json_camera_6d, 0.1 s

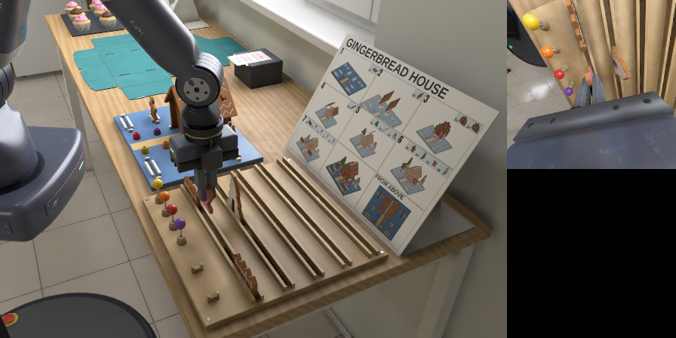R -86 43 895, -1 82 57, 89 -25 37, 7. Base. Camera 620, 1 -83 -57
{"arm": {"position": [-0.086, 0.043, 0.895], "rotation": [-0.449, -0.509, 0.735, 0.894, -0.248, 0.374], "gripper": 0.007}, "base": [0.000, 0.000, 0.000]}

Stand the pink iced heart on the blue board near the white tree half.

{"arm": {"position": [-0.092, 0.007, 0.894], "rotation": [-0.449, -0.509, 0.734, 0.894, -0.248, 0.374], "gripper": 0.006}, "base": [0.000, 0.000, 0.000]}
